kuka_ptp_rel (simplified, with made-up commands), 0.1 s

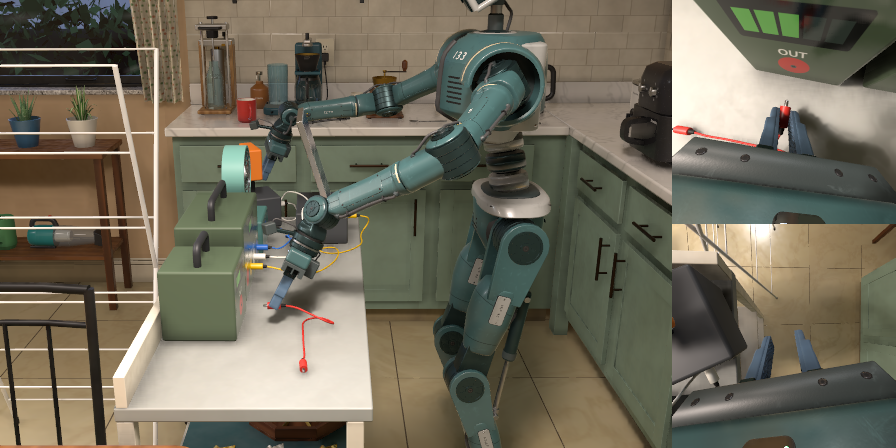R joints 55 40 -54 60 -130 64 3, 638 -392 910, 41 -10 -91, 17 -97 18, 30. L joints 59 61 -89 81 -135 46 41, 541 446 853, 46 22 -86, 1 -97 -24, 14. Torso joints 488. Base. Camera 417 1870 1494, 0 -95 -31, -100 0 0

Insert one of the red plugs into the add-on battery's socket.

R: PTP_REL {A1 0.01, A2 -0.02, A3 0.00, A4 -0.05, A5 0.00, A6 -0.01, A7 -0.02}
L: PTP_REL {A1 0.29, A2 -0.64, A3 0.04, A4 -1.10, A5 0.69, A6 -0.21, A7 -1.06}
L: GRIP(0.4)
